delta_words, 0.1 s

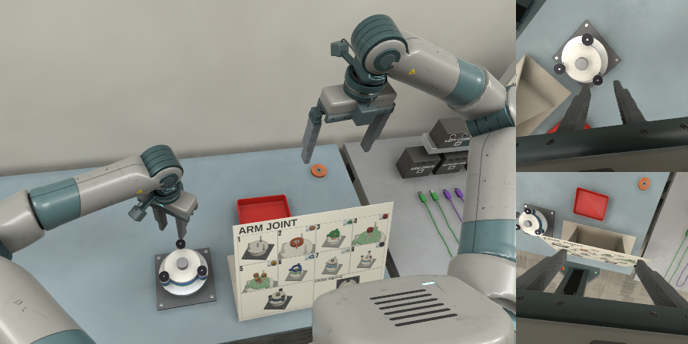R 220 609 514, 0 100 0, 96 0 29, 128. L -136 885 458, 0 100 0, -92 0 40, 44. Base. Camera 1079, 7 80 59, 100 -9 0

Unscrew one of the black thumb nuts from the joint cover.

R right 0 L right 14 down 44 away 3 cw 7 B500500500
